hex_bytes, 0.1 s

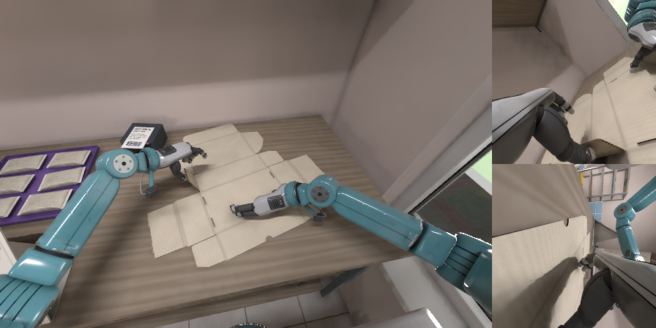R 27 547 345, -35 70 62, -88 -3 -47, 96, tips 15 -25 115, 21 118 116, 4 119 118. L -160 479 425, 27 92 29, -62 40 -67, 49, tips 15 -3 124, 15 -91 126, 6 -43 74. Base. Head -11 48. Camera 556, 0 74 67, 100 0 0

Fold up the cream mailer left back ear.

8008008008008008000008008008008008008008008008007BD8CE7477DE7FE80280C800800800800800800800800800800800800800800
